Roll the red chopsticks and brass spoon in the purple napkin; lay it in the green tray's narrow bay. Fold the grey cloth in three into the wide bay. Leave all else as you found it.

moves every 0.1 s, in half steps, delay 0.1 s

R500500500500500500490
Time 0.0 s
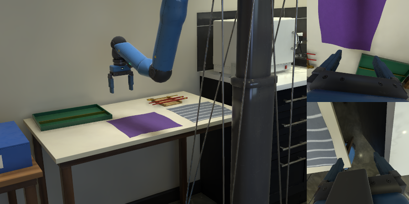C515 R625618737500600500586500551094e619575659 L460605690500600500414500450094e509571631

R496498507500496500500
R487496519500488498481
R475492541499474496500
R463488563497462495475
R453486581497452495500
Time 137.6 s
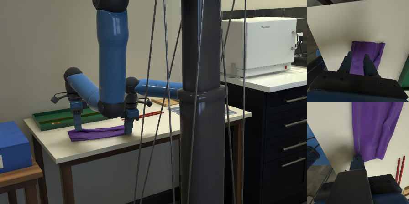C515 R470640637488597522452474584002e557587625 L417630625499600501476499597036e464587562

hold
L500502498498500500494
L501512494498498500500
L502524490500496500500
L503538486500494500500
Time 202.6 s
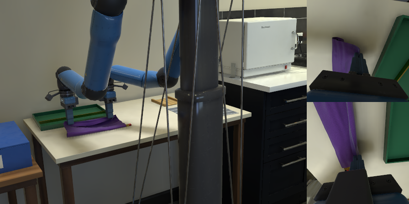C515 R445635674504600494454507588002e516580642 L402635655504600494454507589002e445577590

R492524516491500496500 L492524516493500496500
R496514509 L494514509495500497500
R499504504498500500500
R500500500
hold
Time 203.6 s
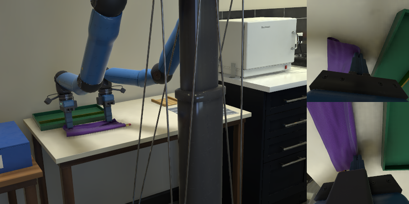C515 R444639677506599488454514588002e510576647 L400640658507599488455514588002e440571598

R500500502
R499502504500500500518 L499500504500500502521
R497500505 L496500507
R494496509500500500518 L495496511500500500512
R493492513502500500500 L495490513502500500500
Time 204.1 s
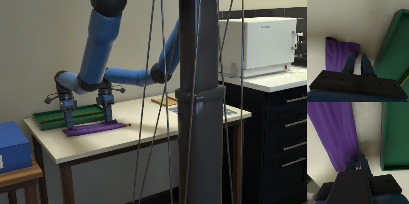C515 R443639678506599488454514588026e510575647 L399640659506599488454513588028e439571599

R494486515506502501515 L492484515503500503516
R498474508509502504500 L496476507507500504500
R505466495511500505500 L501468494511500507521
R523468481511498505500 L511468472513500507500
R543476468509500504500 L519472451511500505528
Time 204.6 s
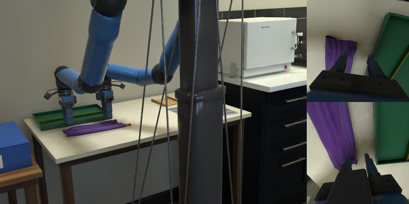C515 R443633680503600495454506589042e511576646 L398633660502600495454506588064e440572598

R561488462505500503500 L523488434507500504500
R575500463 L523502425
R577508466 L523508427502500500500
R569512470 L518510437
R553510478499500498500 L514510452
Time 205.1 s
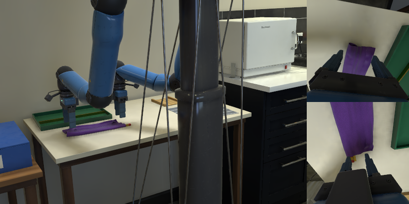C515 R463632670501600499454501589042e533585634 L405632640499600501453499588087e452584576

R535506486 L510506469
R516502494 L504502484
hold
R500502500
hold
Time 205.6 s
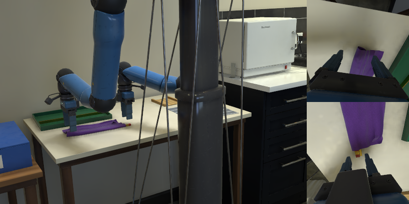C515 R467633668501600498454502589042e537586633 L406633636500600500453500588087e454585573

R500500498500500500496 L500500502498500500493
R500506500 L499504506
R500512502 L498508510500502500500
R498516501498500501500 L497512514500504500500
R498518501 L495512513500504500493
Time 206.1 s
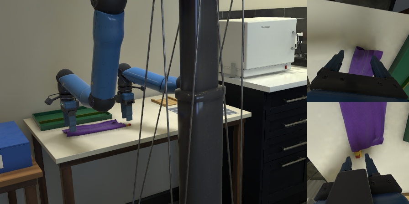C515 R467635668501600498454503589042e537586633 L406634638500600499454500589080e454584574

R500522502 L495518511
R500524500 L498524508500502500493
R500526498 L500530502
R500526500500500500495 L500530498500500500493
R500516500 L501518496
